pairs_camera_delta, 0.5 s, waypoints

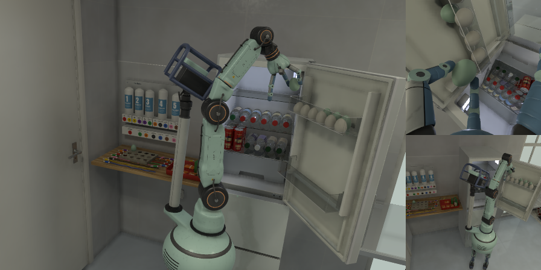R 376 -219 1299, 57 69 45, -70 11 71, 96, tips 0 -46 146, 97 56 127, -8 7 147. Base. Camera 925, 7 -95 -31

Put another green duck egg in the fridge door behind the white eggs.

position x=-2 y=-1 z=-1 rotation rx=+0.0 ry=+0.1 rz=-0.1 grip=-15 thumb thumb_x=+0 thumb_y=+10 thumb_z=-2 index index_x=+1 index_y=+0 index_z=-1 middle middle_x=+3 middle_y=-10 middle_z=-4 | base forward=+43 left=-41 turn_left=-7.9
